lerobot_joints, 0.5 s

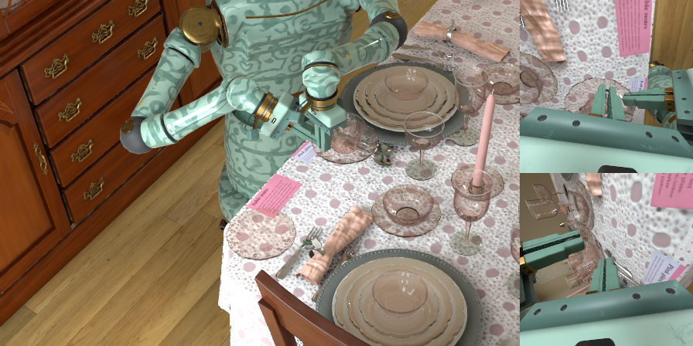R joints 71 49 -43 136 77 -72 132, 555 -85 88, 55 67 -50, -31 -39 -87, 2. L joints 123 -13 -76 48 137 -132 35, 613 -89 117, 0 0 -100, -97 -25 0, 6. Torso joints 89. Camera 1952 -614 1400, -70 19 -69, 34 94 -8
{"right_j1.pos": 71.2, "right_j2.pos": 49.1, "right_j3.pos": -42.7, "right_j4.pos": 136.3, "right_j5.pos": 76.8, "right_j6.pos": -71.8, "right_j7.pos": 132.4, "right_grip.pos": 2, "left_j1.pos": 123.0, "left_j2.pos": -13.1, "left_j3.pos": -76.3, "left_j4.pos": 47.9, "left_j5.pos": 137.1, "left_j6.pos": -131.8, "left_j7.pos": 34.9, "left_grip.pos": 6, "t1.pos": 89.2}

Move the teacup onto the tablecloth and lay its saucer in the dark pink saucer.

{"right_j1.pos": 70.8, "right_j2.pos": 49.4, "right_j3.pos": -42.4, "right_j4.pos": 136.4, "right_j5.pos": 76.6, "right_j6.pos": -71.2, "right_j7.pos": 132.1, "right_grip.pos": 0, "left_j1.pos": 124.5, "left_j2.pos": -13.7, "left_j3.pos": -76.1, "left_j4.pos": 46.4, "left_j5.pos": 138.8, "left_j6.pos": -133.2, "left_j7.pos": 35.1, "left_grip.pos": 0, "t1.pos": 89.3}
